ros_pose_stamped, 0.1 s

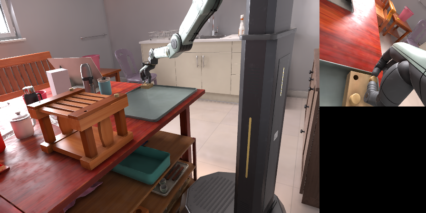R 803 -201 28, 2 0 -100, 98 -19 2, 4, tips 23 39 128, 24 71 130, 8 53 79, -13 50 71. Base. Camera -409 901 469, 66 -66 -36, -73 -68 -9
pose: {position: {x: 0.8028, y: -0.2007, z: 0.0282}, orientation: {x: 0.771, y: 0.636, z: 0.006, w: 0.006}}
gripper: {position: 0.0038}
thumb: {thumb_x: 0.0227, thumb_y: 0.0388, thumb_z: 0.1279}
index: {index_x: 0.0244, index_y: 0.0707, index_z: 0.1300}
middle: {middle_x: 0.0078, middle_y: 0.0527, middle_z: 0.0790}
ring: {ring_x: -0.0135, ring_y: 0.0495, ring_z: 0.0707}
base: {forward: 0.0000, left: 0.0000, turn_left: 0.000}

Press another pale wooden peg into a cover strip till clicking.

pose: {position: {x: 0.8029, y: -0.2008, z: 0.0353}, orientation: {x: 0.771, y: 0.636, z: 0.005, w: 0.006}}
gripper: {position: 0.0003}
thumb: {thumb_x: 0.0228, thumb_y: 0.0427, thumb_z: 0.1265}
index: {index_x: 0.0252, index_y: 0.0657, index_z: 0.1278}
middle: {middle_x: 0.0078, middle_y: 0.0531, middle_z: 0.0773}
ring: {ring_x: -0.0135, ring_y: 0.0501, ring_z: 0.0687}
